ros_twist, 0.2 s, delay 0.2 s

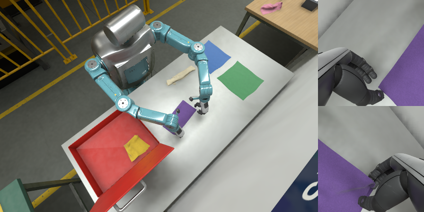R 656 -59 40, -39 -3 -92, 90 18 -39, 27, tips 15 26 124, 21 68 125, 4 68 125. L 638 167 40, -40 -3 -92, -92 3 39, 27, tips 15 -26 125, 21 -67 125, 4 -68 125. Base. Camera 800 -259 1039, -33 21 -92, 62 78 -4

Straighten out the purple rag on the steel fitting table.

right_twist: {linear: {x: 0.000, y: 0.000, z: 0.000}, angular: {x: 0.00, y: 0.00, z: 0.00}}
right_gripper: {position: 0.026}
right_thumb: {thumb_x: 0.000, thumb_y: 0.000, thumb_z: 0.000}
right_index: {index_x: 0.000, index_y: -0.005, index_z: 0.000}
right_middle: {middle_x: 0.000, middle_y: 0.000, middle_z: 0.000}
left_twist: {linear: {x: 0.000, y: 0.000, z: 0.000}, angular: {x: 0.00, y: 0.00, z: 0.00}}
left_gripper: {position: 0.027}
left_thumb: {thumb_x: 0.000, thumb_y: 0.000, thumb_z: 0.000}
left_index: {index_x: 0.000, index_y: 0.000, index_z: 0.000}
left_middle: {middle_x: 0.000, middle_y: 0.000, middle_z: 0.000}
cmd_vel: {linear: {x: 0.000, y: 0.000}, angular: {z: 0.00}}
